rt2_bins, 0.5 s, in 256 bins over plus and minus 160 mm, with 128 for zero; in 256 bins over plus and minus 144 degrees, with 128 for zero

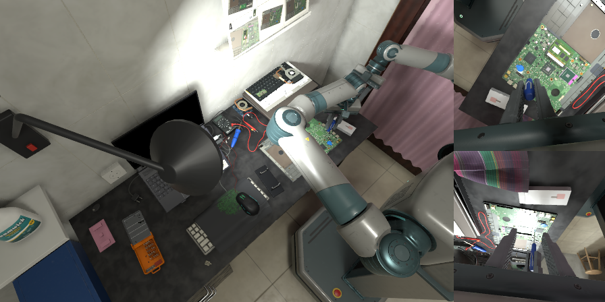R 505 -288 148, -1 61 -79, -100 0 1, 51. L 477 -154 135, -1 0 -100, 72 69 0, 19. Base. Camera 252 577 1131, 39 -27 -88, -65 -76 -5

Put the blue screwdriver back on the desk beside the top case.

0 133 159 134 153 128 128 167 132 131 134 128 128 166 255 128 128 128
